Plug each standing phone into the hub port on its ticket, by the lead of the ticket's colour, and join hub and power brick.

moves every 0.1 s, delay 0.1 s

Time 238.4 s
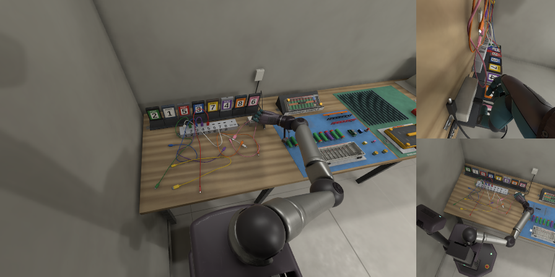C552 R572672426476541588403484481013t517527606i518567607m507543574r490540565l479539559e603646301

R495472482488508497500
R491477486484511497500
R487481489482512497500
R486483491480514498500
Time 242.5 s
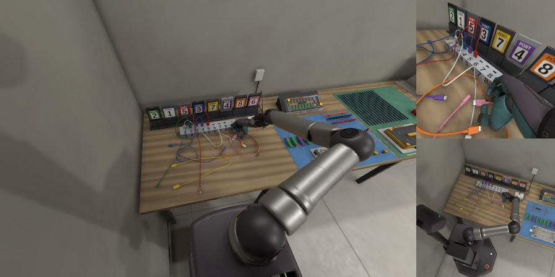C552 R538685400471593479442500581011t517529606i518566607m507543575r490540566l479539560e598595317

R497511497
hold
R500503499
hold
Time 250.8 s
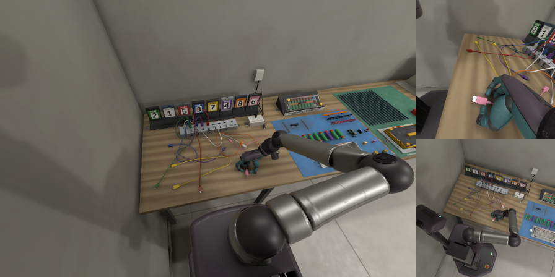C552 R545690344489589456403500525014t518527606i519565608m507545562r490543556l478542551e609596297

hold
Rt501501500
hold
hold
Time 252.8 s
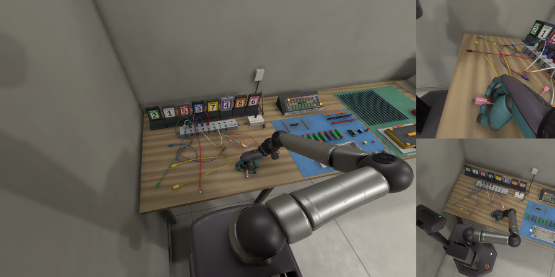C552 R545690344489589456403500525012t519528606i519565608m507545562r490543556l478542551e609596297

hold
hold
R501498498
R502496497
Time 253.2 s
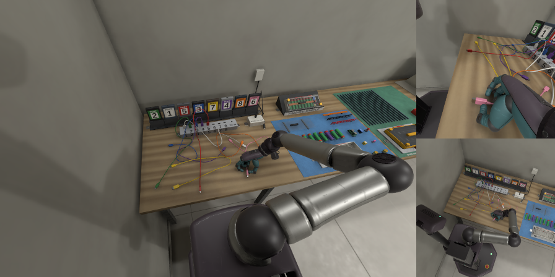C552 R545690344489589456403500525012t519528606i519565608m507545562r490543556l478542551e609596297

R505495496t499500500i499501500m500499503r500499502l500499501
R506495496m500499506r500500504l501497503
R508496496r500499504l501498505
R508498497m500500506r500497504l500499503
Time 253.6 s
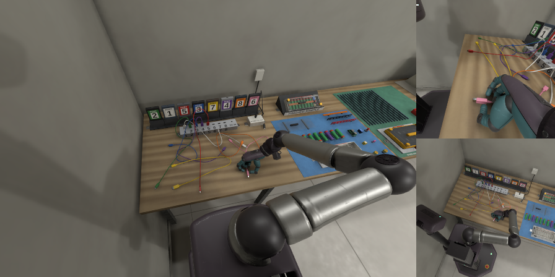C552 R546689343489589456403500525012t518528606i518566608m507544568r490542560l479539554e609595295

R508499498m500500506r500498504l500500502
R508500498r500499505l500501503
R507500499r500501503
Rm500500501r500500502l500500502
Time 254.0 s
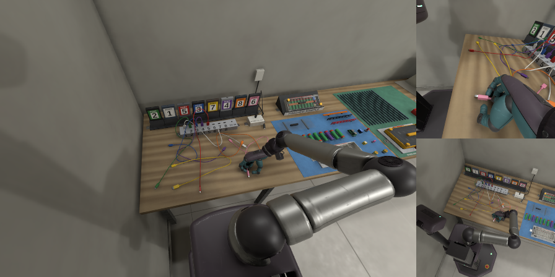C552 R549688343489589456403500525012t518528606i518566608m507544573r490540564l478540557e610595294

R502502500r500500501
R499503501l500500501
R497504501l501500501
R497503501
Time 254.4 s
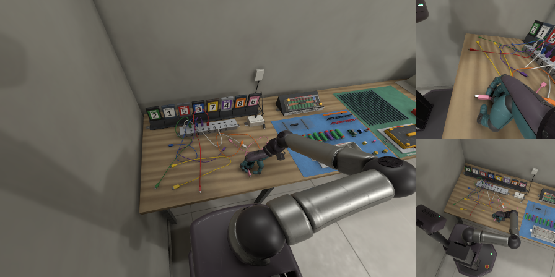C552 R549689343489589456403500525012t518528606i518566608m507544574r490540566l478540559e610596294

R497502500
R498501500
hold
hold
R499495499t500503499i500497499
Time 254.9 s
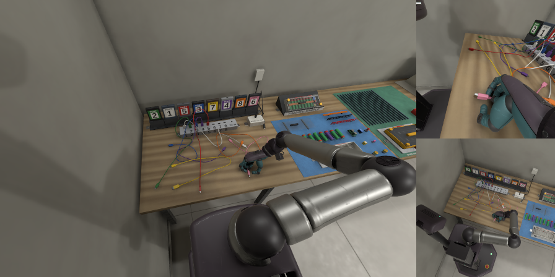C552 R549690343489589456403500525012t518528606i518566608m507544574r490540566l479539559e610596295

R499490499t500509497i501492497m500500497r500500497l500500498
R497485499500499500500t501511496i502490496
R494484499500497500500t501510496i502491496m500500497r500500497l501500497
R491488499500495501500t499496502i499501502m500500502r500500502l500500502
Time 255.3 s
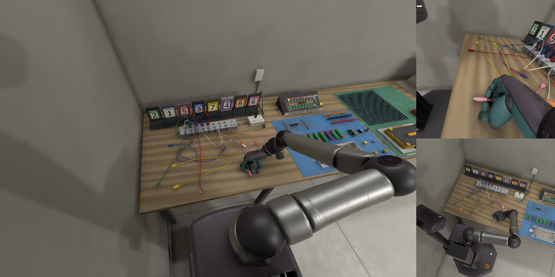C552 R549688343489589456403500525000t518536604i519559605m507544571r490540564l479540558e609595294

R492493499t499492504i498507504m500500504r500500502l500500502
Rr500500502
Rr500500501l500500501
hold
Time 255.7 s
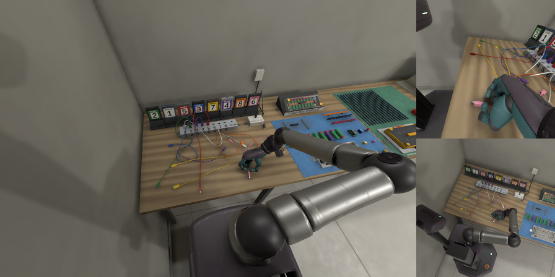C552 R547685343490589455402500521006t517532606i518562608m507544574r490540565l479539559e609593296

R498499499500499500500
R494499497500496500500
R489499495500493499500
R486500494500491499500
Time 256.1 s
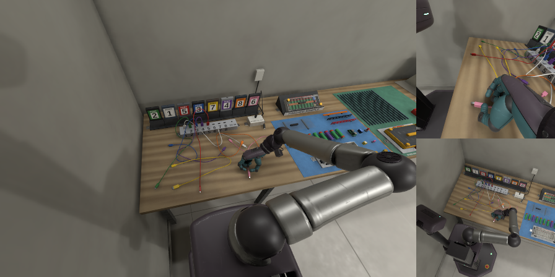C552 R546685343491589455402499519007t517531607i518563608m507544575r490540566l478539559e609593296

R487501495500491499500
R491503497
R496504498
R500503498
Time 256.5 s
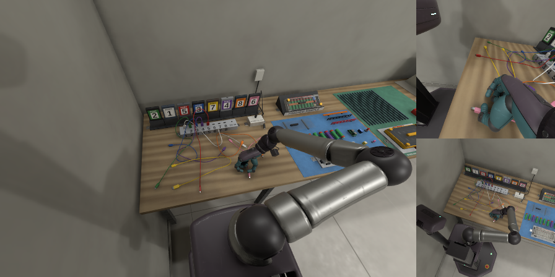C552 R542685342496589454401500510007t517531607i518563608m507544575r490540566l478539559e607593300

R503502499
R505500499
R506500499
R507500499
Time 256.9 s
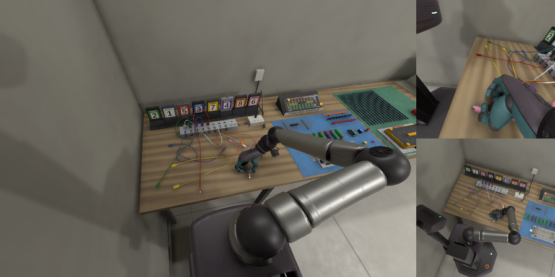C552 R543686342496589454401500510007t518532606i518563608m507544575r490540566l478539559e607593300

R507500498
R507501498
R507502499
R506503499
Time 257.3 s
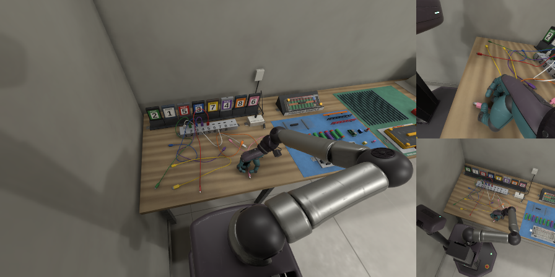C552 R546686341496589454401500510006t518532606i518563608m507544575r490540566l478539559e608593299

R506504499
R505506499t499498501
R505506499t498497502
R505506499
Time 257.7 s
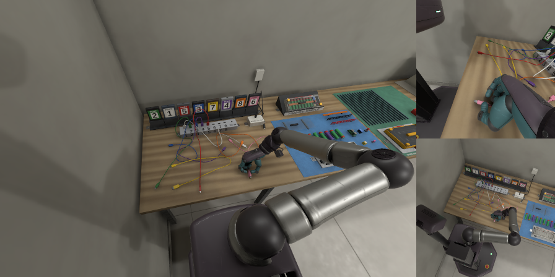C552 R548687341496589454401500510005t519533604i518563608m507544575r490540566l478539559e608594299

R505506498t497496503
R504506498
R505504499t500501500
R504504499
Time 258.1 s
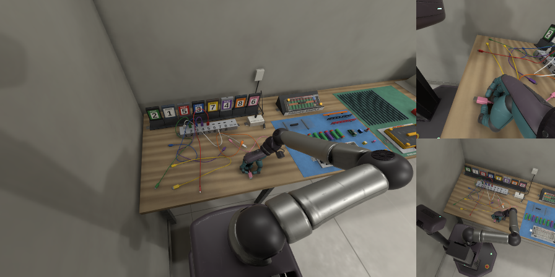C552 R549688341496589454401500510009t516529607i518563608m507544575r490540566l478539559e608595298

R503504499t501502499
hold
hold
hold
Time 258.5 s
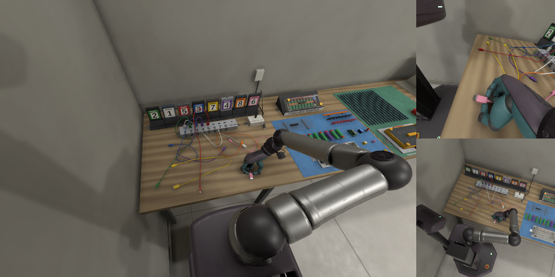C552 R550690341496589454401500510007t517531606i518563608m507544575r490540566l478539559e608596298

Rt500502500i500498500
Rt500504500i500495500
R499500499t500504500
Rt500500499i500499499
R499501499t501509495i502491494m500500498r500500498l500500499
Rt502517490i503484489m500500497r500500497l501500497
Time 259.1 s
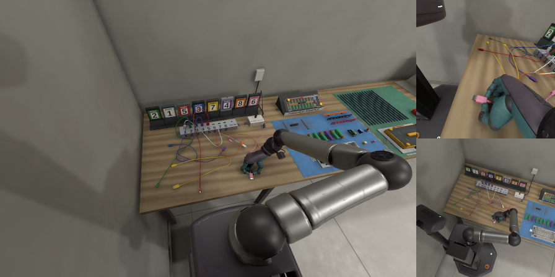C552 R550690341496589454401500510005t517533606i518561608m507544575r490540566l478539559e608596298

R499501499t502518490i503483490m500500497r500500497
Rt501513494i501487493m500500497r500500497l501501497
Rt501509496i499491495m500500497r500500497
R500501499t501511494i501488493m500500497r500500497l500500498
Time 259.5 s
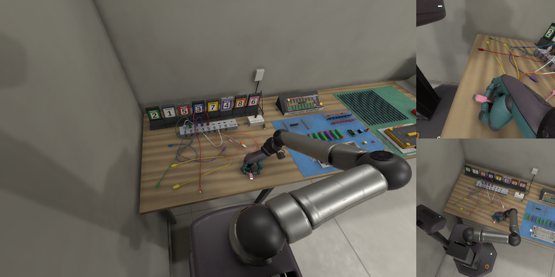C552 R550690341496589454401500510004t518533606i518560608m507544570r490540562l479540556e608596298

Rt502514492i503486492m500500497r500500497l500500498
Rt501516491i503485491m500500497l500500498
Rt502519489i503483489m500500497r500501497l500501498
R500501499t502520488i503481487m500500497l500501498
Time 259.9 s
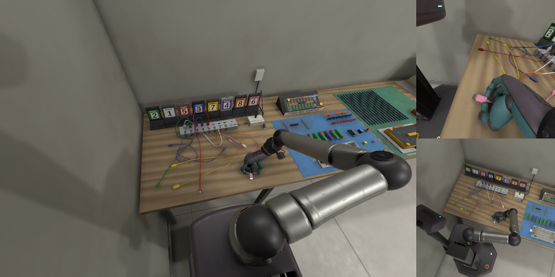C552 R550690341496589454401500510004t518534606i519560608m507544566r490540558l479540553e608596298

Rt502521487m500500497
Rm500501498r499501499l500501499
hold
hold
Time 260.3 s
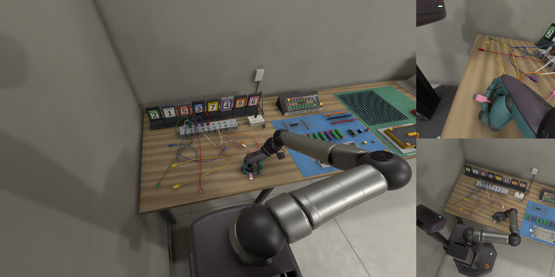C552 R550690341496589454400500510004t518534606i518560607m507545563r490541557l478542551e608596299

R500499500r500502499
R500496500
R498489500501500500500
R496480499503499500500t502519488i504482488m500500499
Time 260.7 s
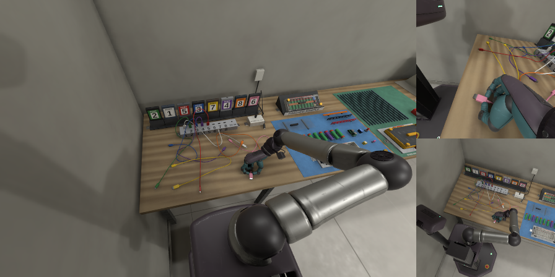C552 R550690341496589454401500510004t518534606i518560608m507545563r490543556l478542551e608596298

R491469499507498499500t501515491i503485491l500500499
R485459498511497499500t500510494i502489494m500501498r500501499
R478450498515496498500t500509495i502491495m500500499
R472443498519495498500e492457471
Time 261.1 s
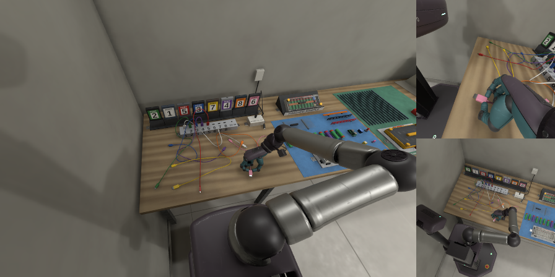C552 R548680341497592461400500508005t519533606i518560608m507546561r490544555l478542550e608589295

R468439498521494497500m500500501e490457468
R465438499522494498500e488459468
R462438500522495498500t500511494i502489493r500499501e486461470
R461440501521495498500t500513493i502487492
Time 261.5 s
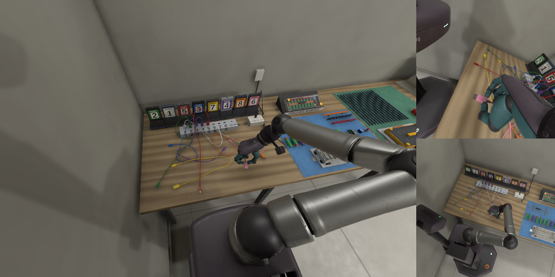C552 R537659343503599486400503502005t518533606i519560608m507546562r490544555l478542550e603572284

R463445502519495499500t501516492i503485491
R467453502516496499500t502518490i504483489
R474464502512497500500t502520488i504481488
R481474502508498500500t502521487i504480487
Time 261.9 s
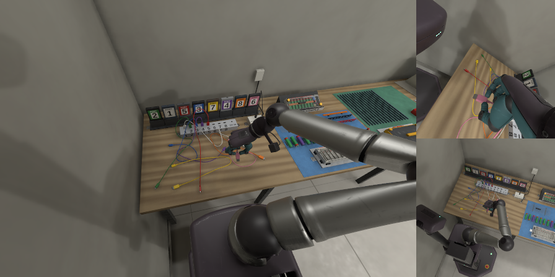C552 R527645344505600503400505498004t518534606i518560608m507546562r490543556l478542550e600565279

R488485501505499500500t501517490i503484490
Rt501512493i502487492m500500499r499501499
Rt500508496i500491495
hold
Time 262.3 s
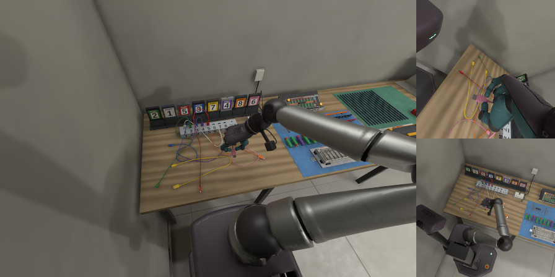C552 R523640345505599509400505497005t518533606i518560608m507546562r490544555l478542550e598562277

Rm500500501
hold
hold
hold
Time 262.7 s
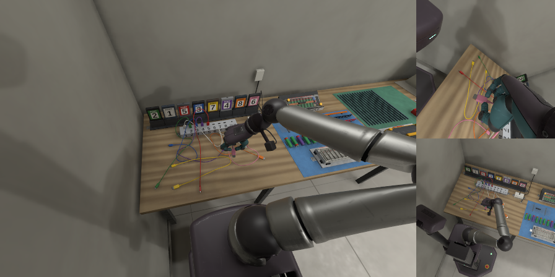C552 R523640345505599509400505497005t518533606i518560608m507546562r489544555l478542550e598562277

hold
hold
hold
hold
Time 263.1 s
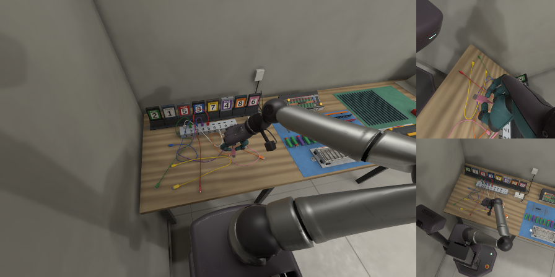C552 R523640345505599509400505497005t518533606i518560608m507546562r489544555l478542550e598562277

hold
hold
hold
hold
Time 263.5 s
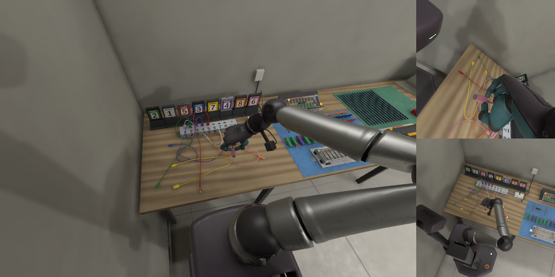C552 R523640345505599509400505497005t518533606i518560608m507546562r489544555l478542550e598562277

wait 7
R496495501502500500500
R492490503503499500500
R484481506507499500500
R476475510510498500500
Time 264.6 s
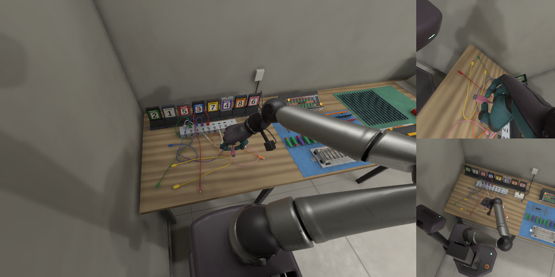C552 R523639346505599510400505497005t518533606i518560608m507546562r489544555l478542550e597561277

R468470517514497500500i502492495l501500501
R462469524518496500500
R461474533520496500500t500508496
R462483540522496501500t501510495i502490494r500499500
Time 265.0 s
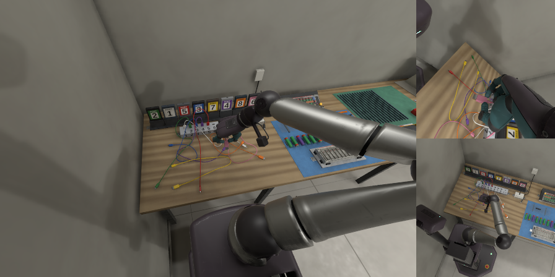C552 R513629352505597526400506494005t518533606i519560608m507546562r489544555l478542551e593556280

R467497548522496502500t501511494i502488493
R473509552522495502500t501513493i502487492
R481521555521495503500t502515492i502485491
R487529557520495503500t502517491i502483489
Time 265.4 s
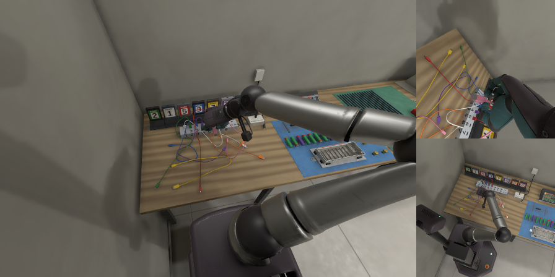C552 R503628368502588547401507491004t518534606i520560608m507546562r490543556l478542551e589555292

R494537556520495503500t502518490
R498540554519495504500i504483488
R502540548518496504500
R503536542516496504500
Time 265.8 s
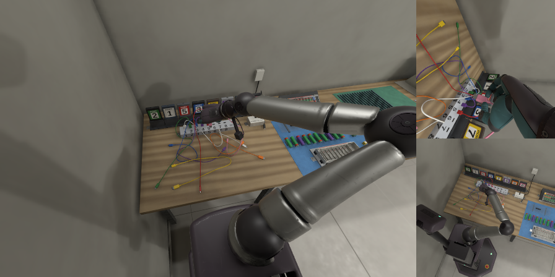C552 R500637384497578562401506488004t518534606i518560608m507546562r490543556l478542551e589561302

R504529531512497503500
R503521522509498502500
R503513512t502516491i504484490
Rt501512494i503488493m500500499r500501499l500500499
